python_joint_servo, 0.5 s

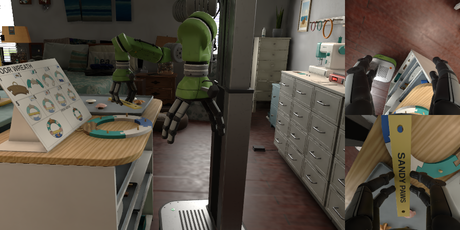R joints -37 -27 85 47 48 -133 53, 393 37 77, 1 -2 -100, 84 54 0, 31, tips 18 -24 146, 18 23 146, -18 23 146, -18 -24 146. L joints 78 -11 76 49 120 148 -119, 171 619 120, 0 0 -100, 95 33 0, 126, tips 18 74 147, 18 -74 147, -18 -74 147, -18 74 147. Torso joints 767. Base. Camera 297 1309 359, -10 -96 -26, -100 10 1
right.servo_j([-0.654, -0.467, 1.485, 0.813, 0.838, -2.319, 0.933])
right.gripper.move(0.031)
right.move_thumb(0.018, -0.024, 0.146)
right.move_index(0.018, 0.023, 0.146)
right.move_middle(-0.018, 0.023, 0.146)
right.move_ring(-0.018, -0.024, 0.146)
left.servo_j([1.359, -0.199, 1.320, 0.847, 2.096, 2.578, -2.073])
left.gripper.move(0.126)
left.move_thumb(0.018, 0.074, 0.147)
left.move_index(0.018, -0.074, 0.147)
left.move_middle(-0.018, -0.074, 0.147)
left.move_ring(-0.018, 0.074, 0.147)
torso.move(0.767)
base.move(0.000, 0.000, 0.000)

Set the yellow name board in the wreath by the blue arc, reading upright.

right.servo_j([-0.878, -0.050, 1.299, 0.499, 0.752, -2.175, 1.332])
right.gripper.move(0.016)
right.move_thumb(0.018, -0.015, 0.144)
right.move_index(0.018, 0.008, 0.142)
right.move_middle(-0.018, 0.010, 0.142)
right.move_ring(-0.018, -0.009, 0.142)
left.servo_j([1.360, -0.204, 1.343, 0.836, 2.082, 2.595, -2.088])
torso.move(0.762)
